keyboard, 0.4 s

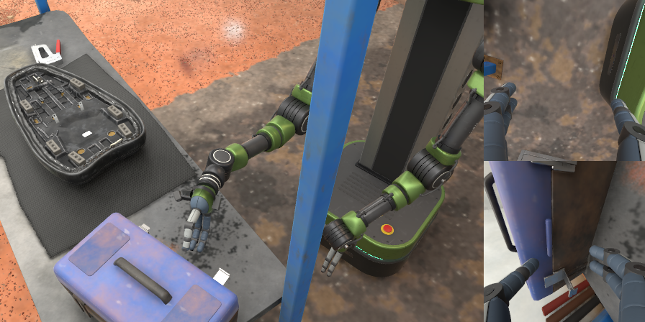R -131 966 584, -23 53 -82, 17 85 50, 70, tips 0 -44 145, 12 43 147, -12 43 147. L 331 1357 775, 0 100 0, 66 0 75, 126, tips 0 75 145, 12 -74 147, -12 -74 147. Camera 1679, 0 74 67, 100 0 0

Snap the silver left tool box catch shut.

R> d48 f12 s37 k7 q5 j2
